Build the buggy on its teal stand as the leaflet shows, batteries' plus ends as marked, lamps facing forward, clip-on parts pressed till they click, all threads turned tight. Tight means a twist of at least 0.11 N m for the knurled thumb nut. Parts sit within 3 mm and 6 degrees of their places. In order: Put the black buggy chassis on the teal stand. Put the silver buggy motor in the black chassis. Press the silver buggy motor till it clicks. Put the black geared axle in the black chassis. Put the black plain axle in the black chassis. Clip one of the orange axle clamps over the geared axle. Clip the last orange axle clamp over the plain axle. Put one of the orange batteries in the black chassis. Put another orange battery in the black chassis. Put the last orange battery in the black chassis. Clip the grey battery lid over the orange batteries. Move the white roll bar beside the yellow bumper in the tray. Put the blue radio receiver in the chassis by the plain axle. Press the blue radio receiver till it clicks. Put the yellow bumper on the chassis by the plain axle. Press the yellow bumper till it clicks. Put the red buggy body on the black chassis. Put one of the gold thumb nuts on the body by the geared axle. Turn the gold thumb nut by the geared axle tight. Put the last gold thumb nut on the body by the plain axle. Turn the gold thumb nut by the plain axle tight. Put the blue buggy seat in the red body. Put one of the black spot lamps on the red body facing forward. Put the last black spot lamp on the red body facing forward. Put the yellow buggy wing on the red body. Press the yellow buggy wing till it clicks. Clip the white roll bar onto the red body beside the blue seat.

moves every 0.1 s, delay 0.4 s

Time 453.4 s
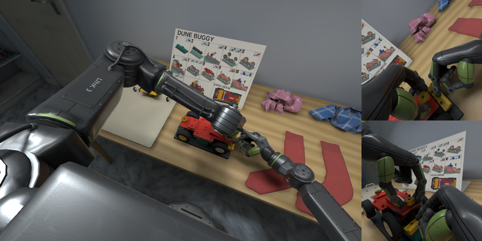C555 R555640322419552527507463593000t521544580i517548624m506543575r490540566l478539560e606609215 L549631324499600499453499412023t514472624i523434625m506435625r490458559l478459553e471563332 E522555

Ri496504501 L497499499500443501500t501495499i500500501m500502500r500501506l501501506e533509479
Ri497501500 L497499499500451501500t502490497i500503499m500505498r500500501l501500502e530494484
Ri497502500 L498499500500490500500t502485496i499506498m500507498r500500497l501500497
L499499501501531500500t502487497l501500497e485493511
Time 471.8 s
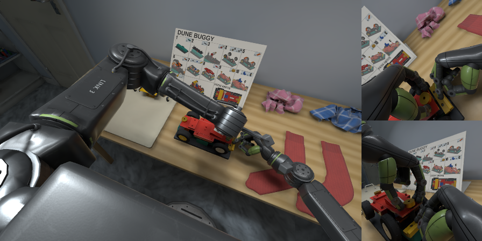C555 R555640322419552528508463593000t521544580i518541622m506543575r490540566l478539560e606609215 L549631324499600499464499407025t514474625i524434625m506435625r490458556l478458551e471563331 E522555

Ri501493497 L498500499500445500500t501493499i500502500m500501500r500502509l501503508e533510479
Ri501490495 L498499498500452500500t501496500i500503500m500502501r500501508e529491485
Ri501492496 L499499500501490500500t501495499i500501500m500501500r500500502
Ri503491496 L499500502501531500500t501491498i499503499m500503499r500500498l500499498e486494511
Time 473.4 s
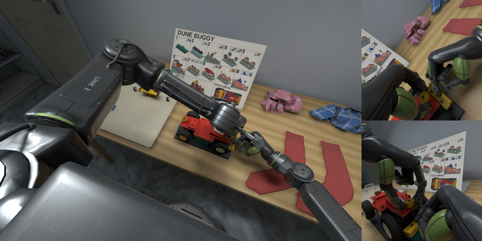C555 R555640322419552528508463593000t521544580i518542621m506543575r490540566l478539560e606609215 L549632324498600500418499443019t517471624i523437624m506438624r490460561l479460555e461557334 E522555

Ri501495497 L500499498500444500500i500501500e543518485
Ri502493496 L499499499501443500500
L499499500501443501500
Ri501496498 L498499499500444501500i501501501m500501501r500500505l500501505e536521477
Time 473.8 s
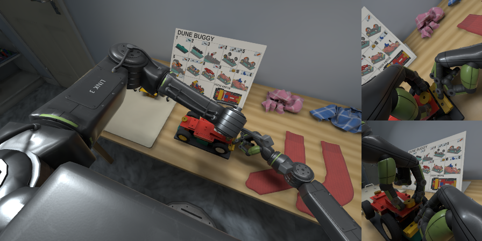C555 R555640322419552528508463593000t521544580i518541622m506543575r490540566l478539560e606609215 L549631324499600499473499404023t515473624i523435625m506435624r490460561l479460555e471563332 E522555

L498499499500444501500t500495499i500499500m500500501r500500504l500501504e533509479
L498499498501452500500t501490498i500501500m500502500r500500501l500500501e529493485
Ri500496498 L499500499501490500500t501485496i499504498m500504498r500500497l501500497
L499499501500531500500e485494511
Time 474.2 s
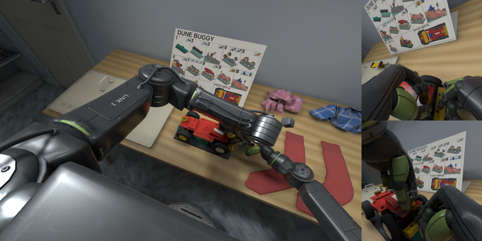C555 R555640322419552528508463593000t521544580i518541622m506543575r490540566l478539560e605609215 L548631324500600499544499410023t515473624i523436625m506436624r490460562l479461556e487572323 E522555

Ri500494497 L499499502500552500500t502488497i499506499m500505499r500500497l501499497
L500499502500556499500r500500497l500500498
Ri501494497 L501499502500557499500m500503499l500500498e463488520
L501500501500557499500t502487497r500500497l500500498
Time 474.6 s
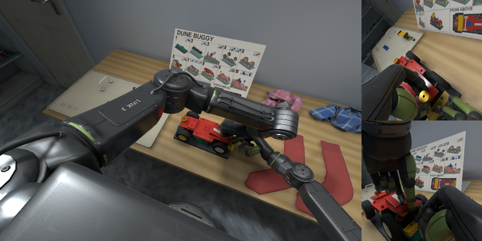C555 R554640322419552528508463593000t521544580i518542622m506543575r490540566l478539560e605610215 L548632324499600499552499414017t515469623i523436624m506438624r490460562l479461556e491570322 E522555

L501500500500557499500t502487497i500503499l500499498
L502500500500557500500t501493498i500501499m499500500e458482514
L502500499500558500500t500498499i500501500m500500501r500500501l500500501
L502500499500551499500t500501500i500499500m500499500e469481507
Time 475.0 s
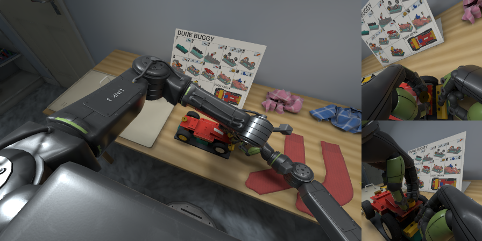C555 R555640322419552528508463593000t521544580i518542622m506543575r490540566l478539560e606610215 L549632324499600499473499404017t514470624i523437625m506439624r491460559l479461553e476565330 E522555

Ri501494497 L500499499501513498500t499502500i500497500m501497500
L499499499501472499500i500497500e514510497
L500499498500451500500i500499500m500498500
Ri501493497 L500499498501446500500e540521488
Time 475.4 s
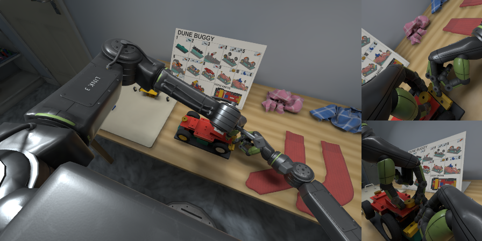C555 R555640322420553528508463593000t521544580i518541622m506543575r490540566l478539560e606609215 L549632325498600500417499444020t515473624i523437625m506438624r491460559l479460554e461557334 E522555

Ri500494497 L499499498501445500500t502499500
L499499498501444500500e541520482
L499499499501444500500
L499499499501444500500i501502501m500501501r499500507l500501506
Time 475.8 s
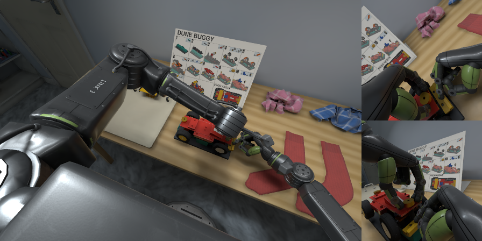C555 R555640322419552528508463593000t521544580i519541622m506543575r490540566l478539560e605609215 L549632324499600499463499407023t513474624i523435625m506436624r491460559l479460554e471563331 E522555

L498499499500444500500t501495499i501499500m500500501r499500506e533510479
Ri501495497 L498499498500451501500t501490498i500502500m500502500r500499503l500500503e528490485
Ri501495498 L499500499500490501500t502484496i499505498m500505498r500500497l501499498
L500500501500531500500r500500497e485495511
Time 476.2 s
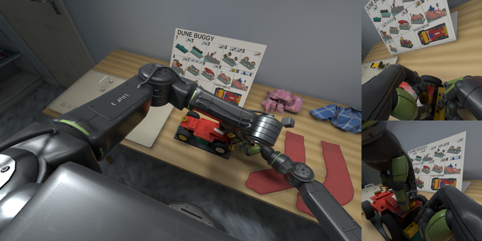C555 R555640322419552528508463593000t521544580i518541622m506543575r490540566l478539560e606609215 L548631324500600499544499410023t514474624i523435625m506436624r490460561l479461555e487572323 E522555

L499499502500552499500r500500497l501499497
Ri500495497 L500499502500557499500i500505499r500500497
L501500502500557499500l500500498e462488520
Ri499496498 L501500501500557499500r500500497l500500498
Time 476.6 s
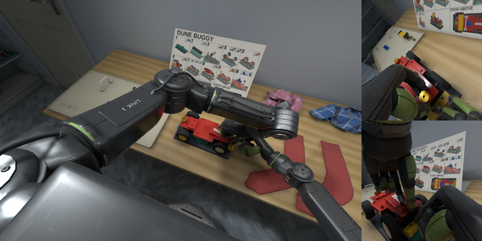C555 R554640322419552528508463593000t521544580i519542622m506543575r490540566l478539560e605609215 L548631324499600499560500420017t514469624i523436625m506438624r490460562l479461557e490569322 E522555

Ri498499499 L502500500500557499500
L502500500500557499500t502487496r500499497l500499498e457482514
L502500499500557499500
L502500498500554499500e468481507
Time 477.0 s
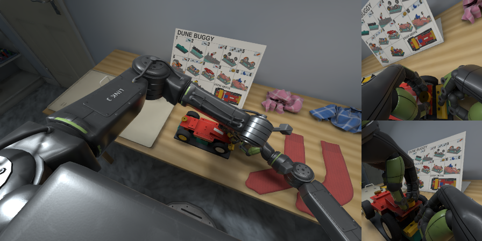C555 R555640322420552528508463593000t521544580i518542622m506543575r490540566l478539560e606609215 L549632324499600499483499401016t514469624i524437625m506439624r490460559l479460554e476565330 E522555

L502500498500535499500r500499499l500499499
Ri499498499
Ri499498499 L502500498501504499500
Ri499497499 Lr499499499
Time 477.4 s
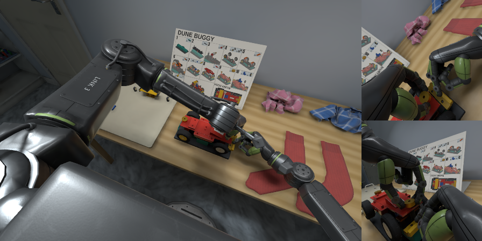C555 R555640322420553528508463593000t521544580i518542622m506543575r490540566l478539560e606609215 L549632324498600500414499449016t514470624i524437625m506439624r490459557l478459552e461557335 E522555

hold
Ri500497498 Lt501490498i499503499m500501500
L502499498500502499500t500497499i500501500r501500500
L501499498500500499500t500501500i500499500m500499500
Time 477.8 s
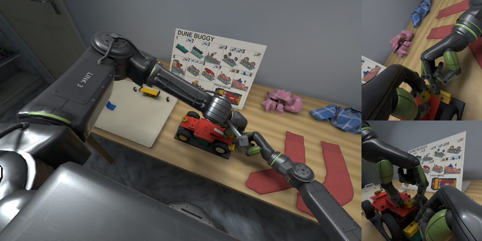C555 R555640322420553528508463593000t521544580i518542622m506543575r490540566l478539560e606609215 L549632324499600501412499453016t514470624i524437625m506439624r490458556l478458551e459555335 E522555

L501499498500480500500t500502500i500497500m500497500e511508498
L500500498500458500500
L500499498501447500500i500499500m500498500e534521492
Ri500496499 L500499499501444500500
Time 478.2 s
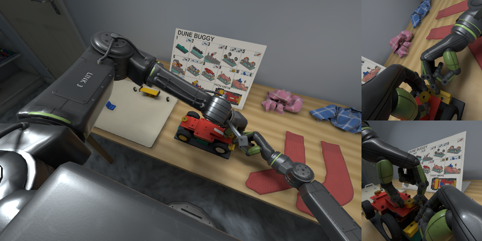C555 R555640322419552528508463593000t521544580i518542621m506543575r490540566l478539560e606609215 L549632324499600500414499450019t514472624i524437625m506439624r491458556l478458551e459555335 E522555

L499500499501444500500t501500500e544520484
Ri501494498 L498499499501444500500
Ri501494497 L499499499501444501500t502499500e539520479
Ri501495497 L499500498500447501500
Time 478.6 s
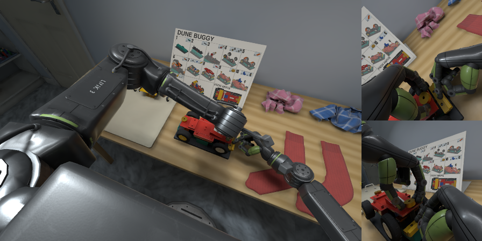C555 R555640322419552528508463593000t521544580i518543622m506543575r490540566l478539560e606609215 L549631324499600499464499407022t514473624i524435625m506436624r491458556l478458551e471563332 E522555

L499499498500467500500
Ri500496498 L498499499500488500500t500499500
hold
hold
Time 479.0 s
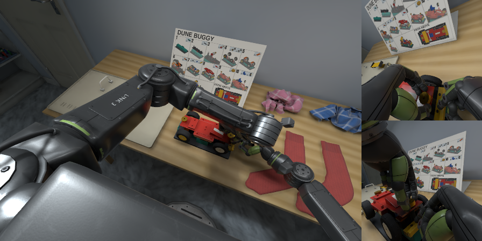C555 R555640322419552528508463593000t521544580i518542622m506543575r490540566l478539560e605609215 L548631324500600499543499410022t515473624i524435625m506436624r491458556l478458551e487572323 E522555

L500500501t500501500i500503500m500502501r499502510l501503508
L501500501501502500500
L500499501
L500499500500505500500t501494499i500499500m500499500l500500502
